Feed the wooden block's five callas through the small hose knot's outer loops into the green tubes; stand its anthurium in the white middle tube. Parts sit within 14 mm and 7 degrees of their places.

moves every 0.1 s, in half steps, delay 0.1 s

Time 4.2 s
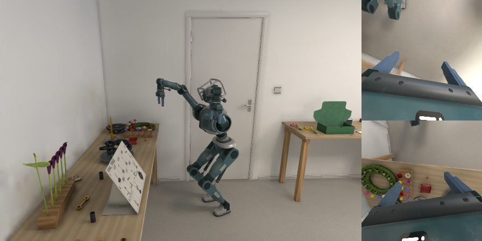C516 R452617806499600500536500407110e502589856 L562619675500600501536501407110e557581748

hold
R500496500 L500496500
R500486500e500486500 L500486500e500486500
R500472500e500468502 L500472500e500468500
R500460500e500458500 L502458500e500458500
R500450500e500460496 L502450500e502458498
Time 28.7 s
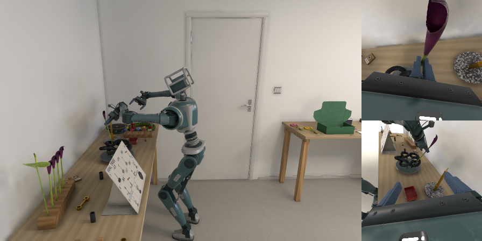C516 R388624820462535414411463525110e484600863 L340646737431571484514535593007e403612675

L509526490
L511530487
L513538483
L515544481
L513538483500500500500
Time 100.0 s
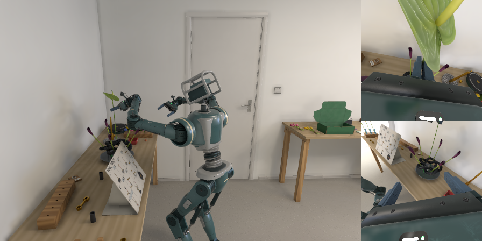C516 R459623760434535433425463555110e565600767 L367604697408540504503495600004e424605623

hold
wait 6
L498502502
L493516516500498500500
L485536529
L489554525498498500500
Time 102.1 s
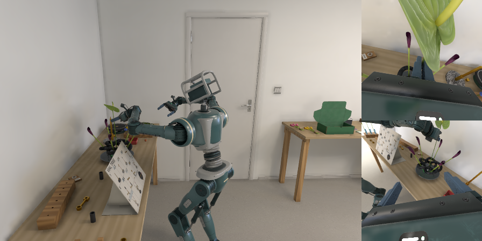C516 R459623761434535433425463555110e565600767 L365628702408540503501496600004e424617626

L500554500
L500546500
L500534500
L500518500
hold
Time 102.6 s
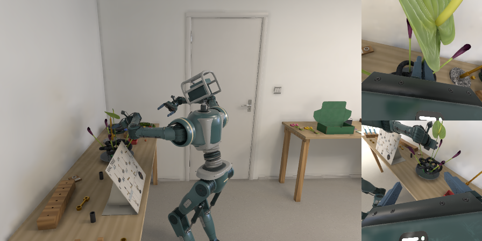C516 R459624761434535433425463555110e565600767 L365641702408540503501496600004e424623626

hold
hold
L500498500500500500530
L502498500
hold
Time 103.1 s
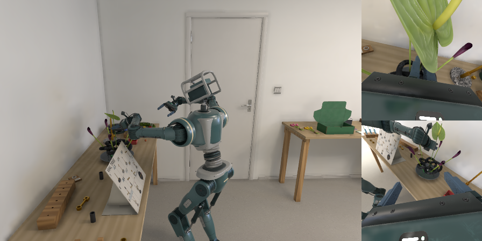C516 R459624761434535433425463555110e565600767 L365642702408540503501496600015e424624626

L502498500
L506496500
L514494499
L522492499
L528488501
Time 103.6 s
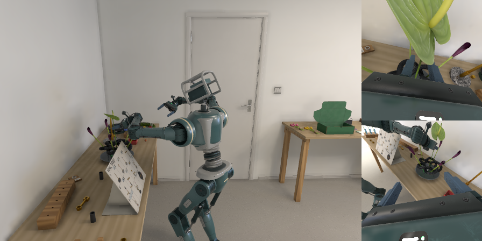C516 R459624761434535433425463555110e565600767 L367641702408540503501496600034e424624625

L540482502
L554476507500504500500
L569470527500510502500e503484512
L578468544500516502500e505478520
L581466556500520500500e509482528
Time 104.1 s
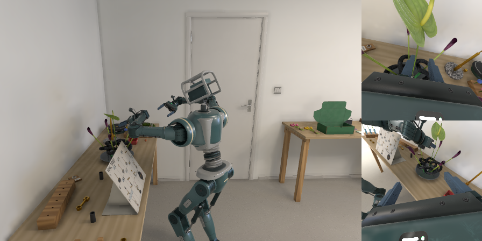C516 R459623760434535433425463555110e565600767 L382635706408539508507496600034e424621626

L579466560500522500500
L577468560500524500500
L577470562500524500500
L577468564502524502500
L577468564502526502500
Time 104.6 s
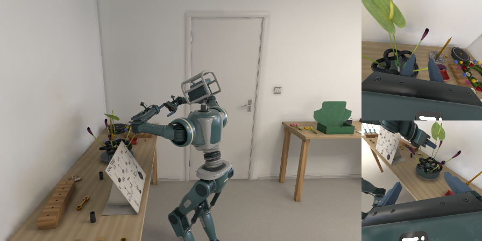C516 R459624761434535433425463555110e565600767 L404625722412538528529495596034e427617635

L573468564500526500500
L569470561500524500500
L559476549500518502500
L542484536500514502500
L521490519
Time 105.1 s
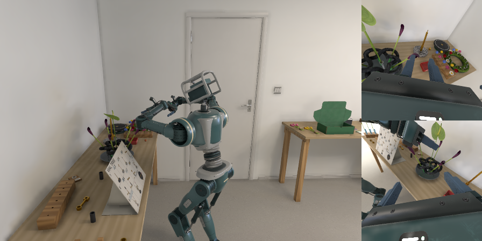C516 R459624761434535433425463555110e565600767 L423618738419537546548496588034e433613646

hold
hold
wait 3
L498502500
hold
hold
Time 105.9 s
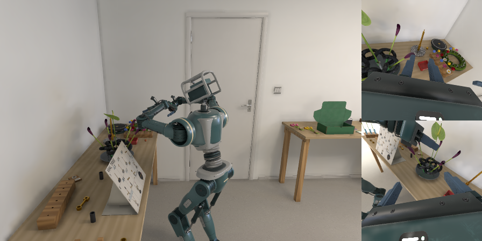C516 R459623761434535433425463555110e565600767 L425617739420537548550495587034e434612647

hold
hold
hold
hold
hold
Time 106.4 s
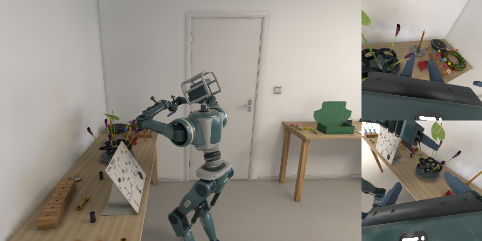C516 R459624761434535433425463555110e565600767 L424617739420537548550495587034e434612647

hold
hold
hold
hold
hold
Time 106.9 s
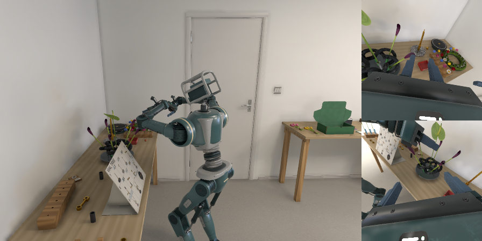C516 R459624761434535433425463555110e565600767 L424617739420537548550495587034e434612647

done
